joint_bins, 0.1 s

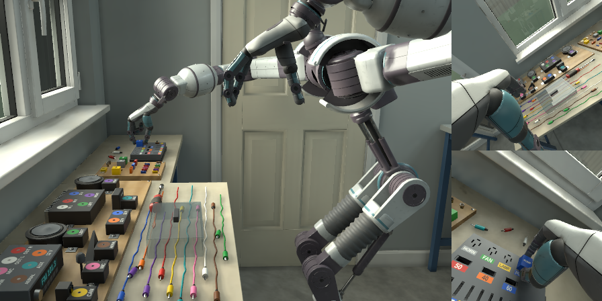R joints 113 60 -93 100 56 -55 53, 819 -332 61, 0 1 -100, 100 -2 0, 11, tips 20 38 152, 23 82 155, 9 56 78. L joints 102 131 -53 128 112 -63 3, 362 582 369, 0 0 -100, -100 0 0, 119, tips 22 14 152, 30 -130 154, 6 -130 154. Torso joints 389. Base. Camera 445 1503 487, 0 -97 -25, -100 0 0

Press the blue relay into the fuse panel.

129 128 130 129 130 125 127 20 128 128 128 128 129 128 128 128 128 128 128 128 128 128 128 128 255 128 128 128 128 128 128 128 128 128 128 128 128 128
